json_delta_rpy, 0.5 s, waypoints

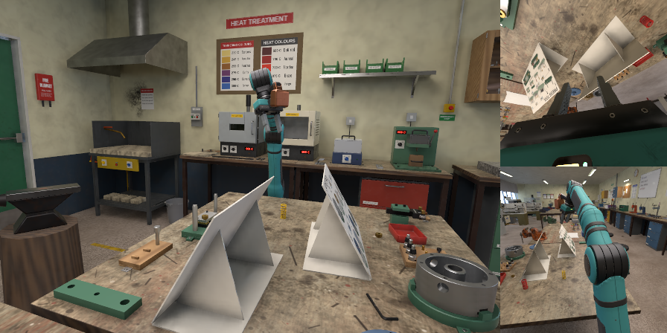R 783 375 405, 18 41 -90, -92 39 -1, 49. Base. Camera 1774 945 445, -81 -56 -17, -57 82 2

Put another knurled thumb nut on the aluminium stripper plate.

{"arm": {"position": {"x": -77.9, "y": 191.8, "z": -60.0}, "rotation": {"roll": -11.4, "pitch": 5.3, "yaw": 28.7}}, "base": {"forward": 0.0, "left": 0.1, "turn_left": 0.0}}
